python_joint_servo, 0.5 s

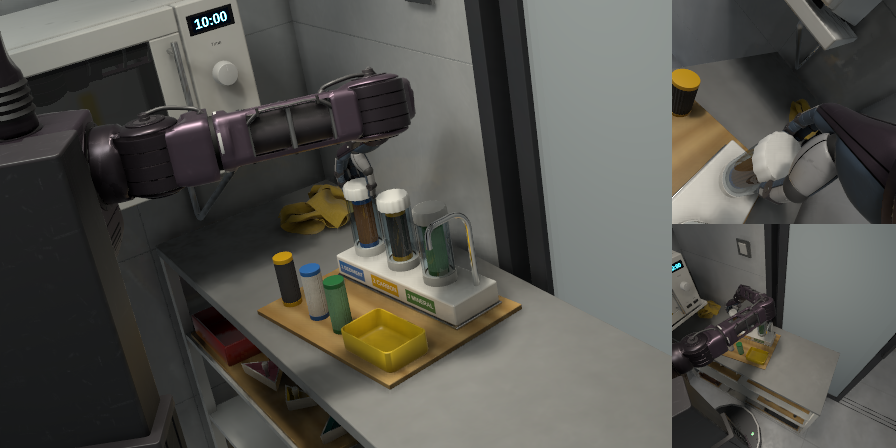R joints 86 80 -101 84 120 -49 -53, 463 -403 179, -1 -1 -100, 74 67 -1, 50, tips 13 8 104, 18 71 105, 3 71 105, -11 64 102, -23 65 92. Torso joints 709. Base. Camera -1150 -491 845, 91 8 -41, 0 -98 -18
arm.servo_j([1.498, 1.403, -1.770, 1.467, 2.098, -0.850, -0.929])
arm.gripper.move(0.050)
arm.move_thumb(0.013, 0.008, 0.104)
arm.move_index(0.018, 0.071, 0.105)
arm.move_middle(0.003, 0.071, 0.105)
arm.move_ring(-0.011, 0.064, 0.102)
arm.move_little(-0.023, 0.065, 0.092)
torso.move(0.709)
base.move(0.000, 0.000, 0.000)

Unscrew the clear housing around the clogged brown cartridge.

arm.servo_j([1.485, 1.187, -1.764, 1.069, 2.341, -1.329, -1.668])
arm.gripper.move(0.036)
arm.move_thumb(0.012, 0.029, 0.101)
arm.move_index(0.017, 0.059, 0.104)
arm.move_middle(0.004, 0.063, 0.104)
arm.move_ring(-0.010, 0.062, 0.101)
torso.move(0.708)
